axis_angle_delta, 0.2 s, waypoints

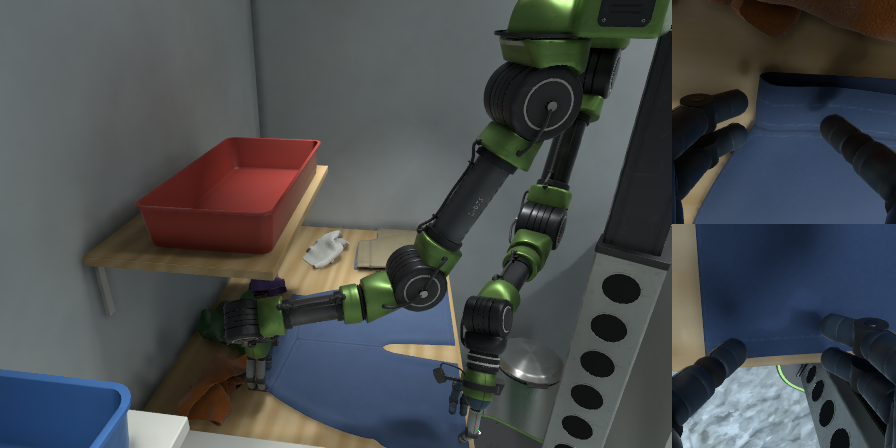R 69 353 48, 17 1 -99, 53 -84 8, 45, tips 0 -32 145, 12 30 146, -12 30 146. L 488 499 40, 4 -6 -100, 48 -88 7, 44, tips 0 31 145, 12 -30 147, -12 -30 147. Base. Camera -132 1030 806, 55 -72 -43, -79 -61 0

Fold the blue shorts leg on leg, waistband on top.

right position: -1.1 3.2 -1.2; rotation: -0.48 0.87 -0.08 8.5; gripper: 4.5; thumb: 0.0 0.1 0.0; index: 0.0 0.0 0.0; middle: 0.0 0.0 0.0
left position: 0.1 0.1 -0.3; gripper: 4.5; thumb: 0.0 0.0 0.0; index: 0.0 0.0 0.0; middle: 0.0 0.0 0.0
base: 0.0 0.0 0.0
